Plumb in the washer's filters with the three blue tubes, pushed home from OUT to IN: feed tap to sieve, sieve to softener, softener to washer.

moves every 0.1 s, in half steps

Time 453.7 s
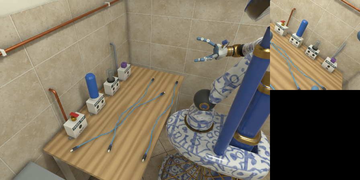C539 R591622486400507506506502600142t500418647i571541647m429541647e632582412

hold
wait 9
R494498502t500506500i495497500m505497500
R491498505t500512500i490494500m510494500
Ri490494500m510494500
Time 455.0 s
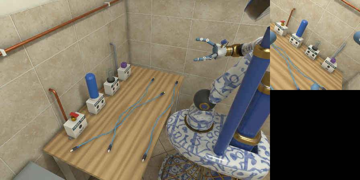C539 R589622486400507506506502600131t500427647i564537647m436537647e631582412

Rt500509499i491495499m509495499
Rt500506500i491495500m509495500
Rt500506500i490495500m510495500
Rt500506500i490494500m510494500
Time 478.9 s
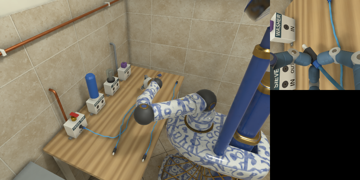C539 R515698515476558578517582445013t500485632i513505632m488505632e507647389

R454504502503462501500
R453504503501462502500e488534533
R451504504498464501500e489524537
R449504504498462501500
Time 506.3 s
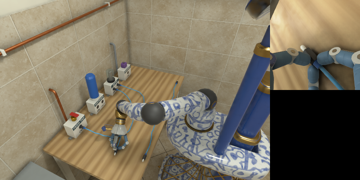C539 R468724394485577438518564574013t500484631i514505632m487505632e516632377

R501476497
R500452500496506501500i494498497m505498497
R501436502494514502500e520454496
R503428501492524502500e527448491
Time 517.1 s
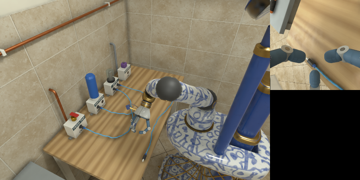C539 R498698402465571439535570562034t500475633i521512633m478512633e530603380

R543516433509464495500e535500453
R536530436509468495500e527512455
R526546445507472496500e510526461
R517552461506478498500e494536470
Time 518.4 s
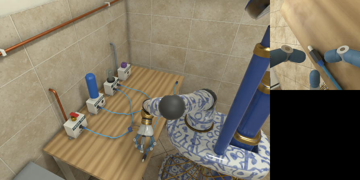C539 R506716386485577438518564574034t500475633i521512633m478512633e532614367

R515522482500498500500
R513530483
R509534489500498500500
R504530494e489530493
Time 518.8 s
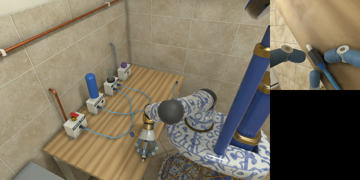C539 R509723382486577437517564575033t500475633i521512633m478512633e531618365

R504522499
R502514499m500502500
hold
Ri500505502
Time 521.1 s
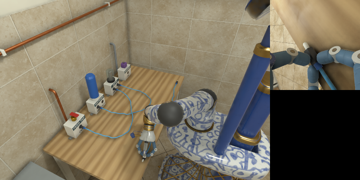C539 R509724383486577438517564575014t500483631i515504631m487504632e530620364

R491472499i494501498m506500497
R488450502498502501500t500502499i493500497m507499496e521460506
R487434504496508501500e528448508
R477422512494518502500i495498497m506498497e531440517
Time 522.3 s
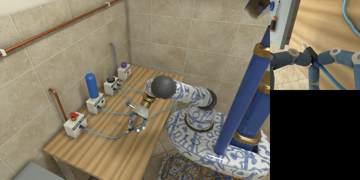C539 R490699412448564444544577547013t500485631i514506632m488505632e524605386

R472500568494536508500e475508540
R474500568496536508500i494497496e480508534
R474498568496536506500e482508529
R474500563497536505500
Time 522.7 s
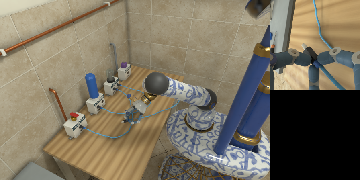C539 R484699427431559458551581530012t500485631i514505632m489505632e519606394

R476502563499536504500i494498496
R479500559499538503500
R481500557501538502500e502500499
R482502554503538501500e504502492
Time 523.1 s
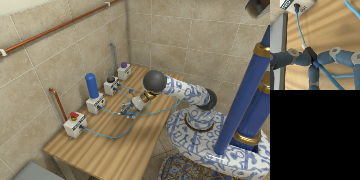C539 R478699441421557479555582514012t500485631i514505632m489505632e518607397

R484502554500538500500e505498490
R485500556500538500500e503498491
R483502556502536499500e501500491
R478504560502538499500e501504491
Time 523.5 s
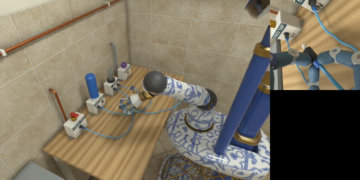C539 R475699455418557502557582498012t500485631i514505632m489505632e518607396

R473504566500538500500e498508494
R467506572500538500500e493510498
R460510576502536499500e487518504
R452514573502532499500e481526506
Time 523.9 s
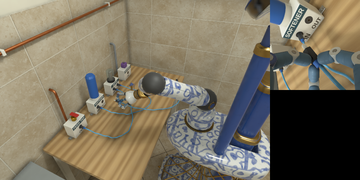C539 R467701472422557524555582482012t500485631i514505632m489505632e516609397

R448518561500526500500e480530509
R449526538500516500500
R450532514m505498496
R455530504
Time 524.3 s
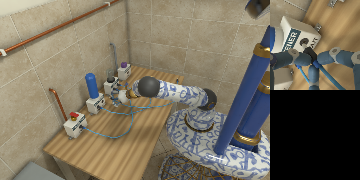C539 R456707481425557534552582476012t500485631i514505632m489505632e512617400

R463524502
R473514501
R483508499
R491504499m504498497
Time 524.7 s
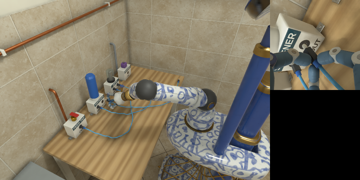C539 R450711481425557534552582476012t500485631i514505632m489505632e510621401

R497502499
hold
hold
R490504501497496490500
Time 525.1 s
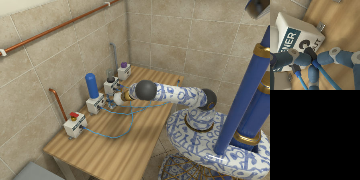C539 R450711481425557534552582476012t500485631i514505632m489504632e510621401

R482508502494494481500
R486504502496496487500
hold
hold
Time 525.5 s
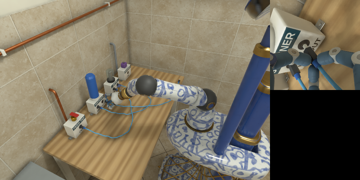C539 R447712481430564530560577475012t500485631i514505632m488504632e510618405

hold
R498502501
R493504498
R489506497
R491506499
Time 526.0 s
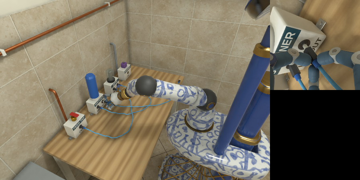C539 R446713481430564530560576475012t500485631i514505632m488504632e510618405

R492502502m504498498
R493498504
R495498504
R495498504
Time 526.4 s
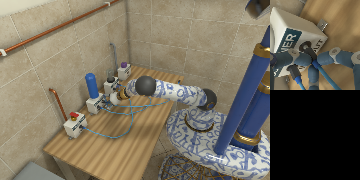C539 R444713482430564530560576475012t500485631i513505632m488504632e509619406

hold
R496498501
hold
R496500501
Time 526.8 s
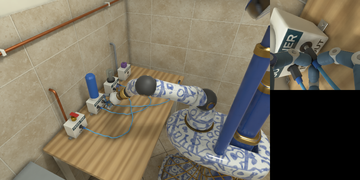C539 R444713482430564530560576475012t500485631i513505632m488504632e510619406

Rt500502499i493496495m506497496
R496504501t500506497i488493490m512493491
R494506502t500510493i483490484m517490485
R489504504i482490484
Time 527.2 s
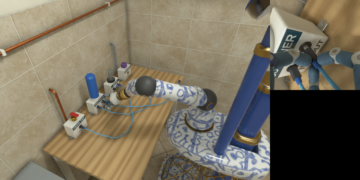C539 R444714482430564530560577475012t500485630i513505631m488505632e509619406

R483502506t500510494m518490485e496508506
R480500509e496508506
R478498509t500508497i482489484e496506508
R472500511t500508497i482491486m519491485
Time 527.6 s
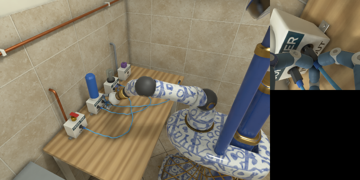C539 R442713482430565530560576475011t500489628i513507631m488506632e509620407

R468500513
R473500509
hold
R483502506
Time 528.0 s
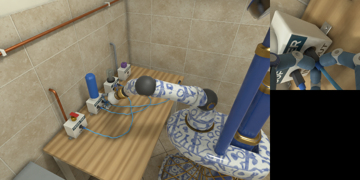C539 R441713483430565530560576475011t500491627i513509631m488508632e509620408

R492504502
R500504500m519488485
R506504498t500505497
R506504498
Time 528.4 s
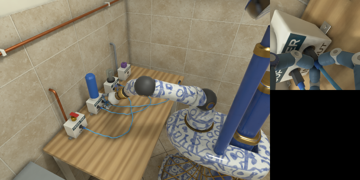C539 R442713483430564530559577475010t500489628i513507632m488506633e509620407

hold
hold
R502500499t500505498i486494489m515493488
R506500498t500502499i495498496m505498496
R516492492t500499500i501500500m499500500
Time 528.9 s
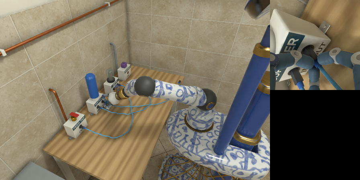C539 R442714483430564530559577475009t500489628i513506633m488505633e509620407

R528482489t500499500i501501500m499501500
R537466484500504500500t500497501i503502501m497502501
R545456483500508500500t500491503i507505501m492506501
R558450490500514500500t500488504i508506500m490507500e536450467
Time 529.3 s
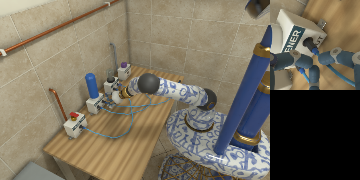C539 R450707479430564532559577474014t500486628i515507633m486506633e513612402

R571448504500520500500e541448470
R583460523500524500500e534458481
R591478540499528498500t500497501e520474491
R593488547499530498500i501501500e512484498
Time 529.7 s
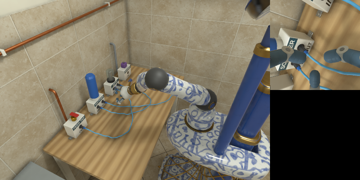C539 R468699484437564544553576464033t500476632i521512632m478512633e520603398

R592494550500532500500t500499501e506492504
R593498552500534500500e501500502
R593500552500536500500e489520491
R590500550499536498500e479536482
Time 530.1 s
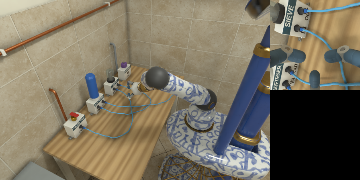C539 R490698495450564558542576451034t500475633i522512633m478512633e520604398

R591500552501536497500e475542487
R591500554502538499500e477536501
R591500552500538500500e478532509
R590500550499538498500e479526520
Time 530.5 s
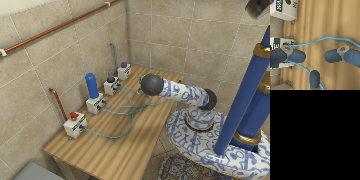C539 R510698507468565569527576441034t500475633i522512633m478512633e515612398

R590500548499538498500e486510534
R588500551497538499500e493492549
R590500550496538499500
R592498550496538499500
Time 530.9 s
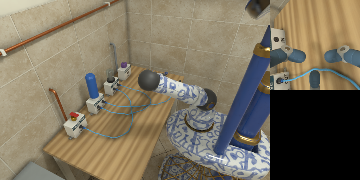C539 R531698518490566574509575434034t500475633i522512633m478512633e513611409

R592498550495536497500
R594500549493536498500
R595500551492536501500
R594498549494534502500
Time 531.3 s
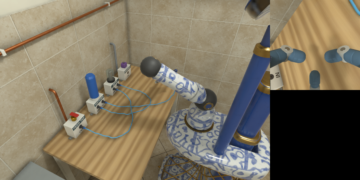C539 R552698529510570571491571431034t500475633i522512633m478512633e517604427

R596500548494534502500
R594504549494532502500
R593508552494528502500
R588514549494524502500
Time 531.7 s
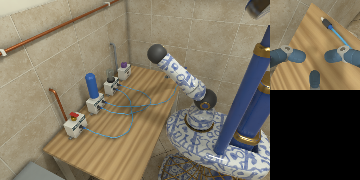C539 R574699540525573563473568432034t500475633i522512633m478512633e527600448

R580522545494522502500
R561536537496518501500
R541546529498514501500
R523548520
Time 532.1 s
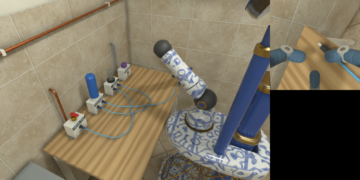C539 R588707548533576557463565434034t500475633i522512633m478512633e534603464

R513544515
R506536511500500500500
R504526507
R503514501
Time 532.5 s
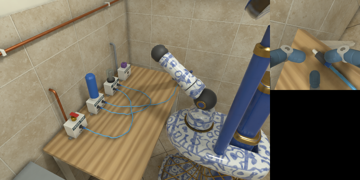C539 R590715551533576556462565435034t500475633i522512633m478512633e531612469

hold
hold
hold
R492512502500498500500
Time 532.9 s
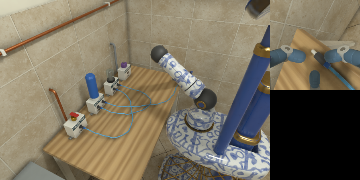C539 R590715551533576556462565435034t500475633i522512633m478512633e531613469

R487526504500496500500
R487532504500496500500
R492532502
R498528501500498500500
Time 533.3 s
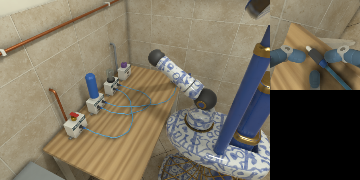C539 R588722552532576557463565434034t500475633i522512633m478512633e527620471

R500520500
R500514500
hold
Ri500504502
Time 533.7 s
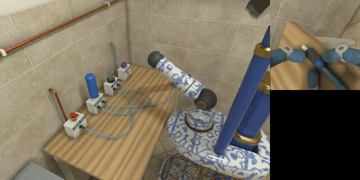C539 R588724551531576557463565434032t500475633i522509631m478508631e527622471

Ri500505503m500505502
Rt500503500i498503502m503504502
Rt500505500i496501502m505502502
Rt500505500m505502501
Rt500504500i495501501m506502501
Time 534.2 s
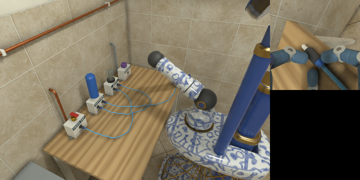C539 R587724551530576557463565433025t500480633i519507632m480507632e527622471

Rt500504500i495501501m506502501
Ri495501501m506502501
Rt500504500i496500501m506502501
Rt500499500i500502501m506501500
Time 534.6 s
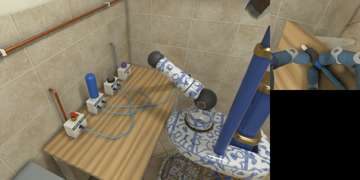C539 R588724551531576557463565434018t500483633i515507632m484505633e527622471

R501508504499500498500m506501500
Rm506501500
Rm506501501
hold
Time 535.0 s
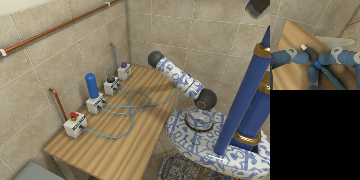C539 R587724551531576557463565433016t500481633i515506631m488503632e527622471

Rt500502499i499502500m502503499
Rt500504498i496500499m504502497
R503504501i495500499
R503492501m504501498
R503474501t500503499i495499498m505501498
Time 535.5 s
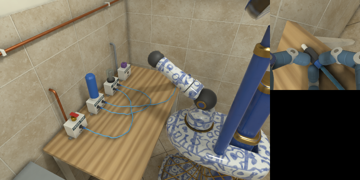C539 R588723551531576557464565433013t500484631i514507632m489504632e527621471

R503452501502496499500i495498497m505498497
R500436500504490499500
R496426499507480496500
R492422501509472495500t500501500
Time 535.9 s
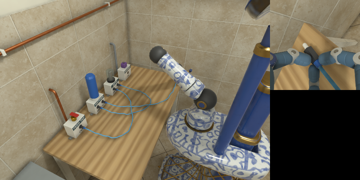C539 R587710552527574562470567432013t500484631i514507632m489504632e529612466

R468438506510468497500
R446460514511466496500
R436478517511466496500
R435486515512466498500
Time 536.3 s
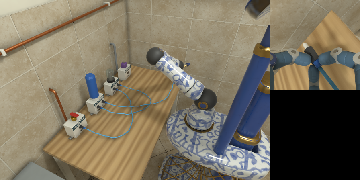C539 R577700554512568572489573433013t500484631i514507632m489504632e524612459

R438492516513466500500
R438496516511466501500i495498496
R440498516509466501500e486530502
R442498515509464501500
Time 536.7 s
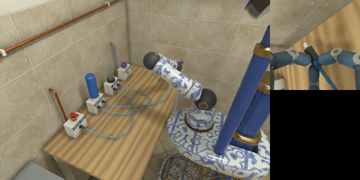C539 R562699558492562578507578438013t500484631i514507631m489504632e520618458

R442500515509464503500m505498497
R442502515508464504500
R442502515505464503500
R442500517503464501500e507516523
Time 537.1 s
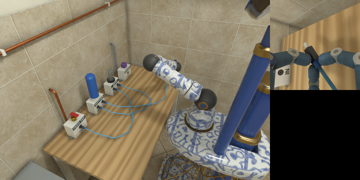C539 R548699562470558576521582446013t500484631i514507631m489504632e520622462

R440502517500464500500t500500501e508516525
R440502517500464500500e511516526
R438502516501464502500i494498497
R438504516501464502500t500501500i495498497
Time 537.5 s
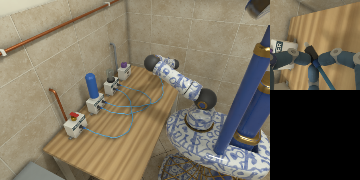C539 R534699566451558565535582454012t500484632i514507631m489503631e522625467

R435504519500464500500
R431504521500464500500t500501499e513524527
R427506520500464500500e514530529
R425508521500466500500e517532532
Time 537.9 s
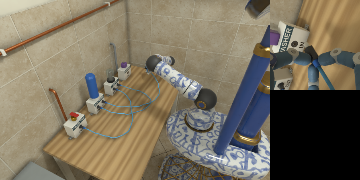C539 R518700570435558549547582466012t500484632i514507631m489503631e525630473

R423514521501468502500e516536530
R424520519501472502500e516540529
R435526515500482500500
R446530509
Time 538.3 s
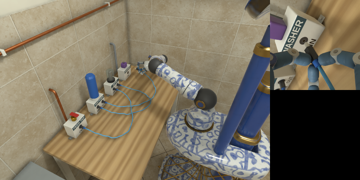C539 R501705573426558534553581476012t500484632i514507631m489503631e529638479

R455528504501500502500i495498496
R465522501
R475514502m504499498
R482508502
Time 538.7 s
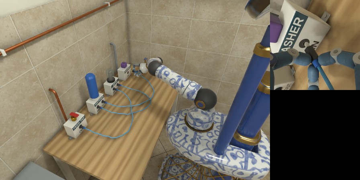C539 R493710574425557534552582476012t500484632i514507631m489503631e528642479

R489506499
R497502499
hold
hold
